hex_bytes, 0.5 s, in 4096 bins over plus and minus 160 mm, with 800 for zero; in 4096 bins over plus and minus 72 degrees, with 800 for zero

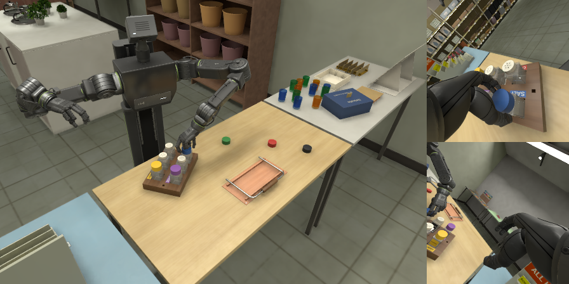R -470 617 894, 47 87 -18, 81 -50 -31, 55, tips 12 6 104, 20 73 105, 5 73 105, -8 34 55, -18 33 50. L -105 863 1060, 2 100 0, 90 -2 44, 54, tips 12 -6 105, 20 -72 105, 5 -73 105, -8 -34 55, -18 -33 50. Base. Camera 970, 1 61 79, 100 -2 0

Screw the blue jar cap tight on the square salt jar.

80080080080080080053680080080080080080080080080080080080080080080080180C8047F680634F55C800800800800800800800800800800800800800800800800800800
